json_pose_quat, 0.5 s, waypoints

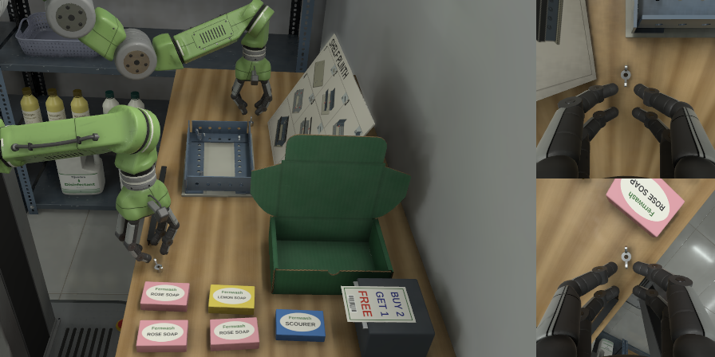R 318 -211 37, 7 -10 -99, -81 -58 0, 19, tips 19 -18 147, 18 17 147, -18 17 146, -18 -17 146. L 519 332 40, 0 0 -100, -100 0 0, 20, tips 18 18 147, 18 -18 146, -18 -17 146, -18 17 146. Base. Camera 467 -964 791, 7 79 -61, 100 -4 6
{"right": {"position": [0.318, -0.211, 0.037], "rotation": [0.027, 0.888, -0.455, 0.055], "gripper": 0.019, "thumb": [0.019, -0.018, 0.147], "index": [0.018, 0.017, 0.147], "middle": [-0.018, 0.017, 0.146], "ring": [-0.018, -0.017, 0.146]}, "left": {"position": [0.519, 0.332, 0.040], "rotation": [0.001, -0.708, 0.706, 0.001], "gripper": 0.020, "thumb": [0.018, 0.018, 0.147], "index": [0.018, -0.018, 0.146], "middle": [-0.018, -0.017, 0.146], "ring": [-0.018, 0.017, 0.146]}, "base": [0.000, 0.000, 0.000]}

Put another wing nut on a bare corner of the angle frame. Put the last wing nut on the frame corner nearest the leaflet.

{"right": {"position": [0.317, -0.210, 0.020], "rotation": [0.027, 0.890, -0.451, 0.055], "gripper": 0.003, "thumb": [0.019, -0.008, 0.147], "index": [0.018, 0.009, 0.147], "middle": [-0.018, 0.009, 0.147], "ring": [-0.018, -0.009, 0.147]}, "left": {"position": [0.520, 0.332, 0.021], "rotation": [0.000, -0.705, 0.710, -0.003], "gripper": 0.005, "thumb": [0.018, 0.008, 0.147], "index": [0.018, -0.011, 0.146], "middle": [-0.018, -0.011, 0.146], "ring": [-0.018, 0.009, 0.147]}}
